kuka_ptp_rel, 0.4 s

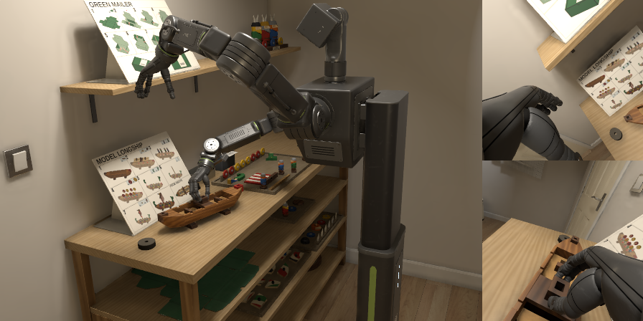R joints 67 17 -91 59 122 -47 -44, 535 38 921, -31 22 -93, 35 93 11, 21, tips 13 22 104, 20 56 105, 5 56 105, -9 36 47, -19 35 43. L joints -6 126 30 106 111 -66 33, 474 315 1354, 0 0 -100, -100 0 0, 81, tips 13 10 103, 18 -89 104, 3 -90 105, -11 -90 102, -24 -88 86. Torso joints 824. Base. Camera -376 1375 1574, 46 -83 -30, -88 -47 -4

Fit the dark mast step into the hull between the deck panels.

R: PTP_REL {A1 -1.72, A2 -0.98, A3 1.00, A4 -2.48, A5 0.35, A6 -0.61, A7 -2.97}
R: GRIP(6.4)
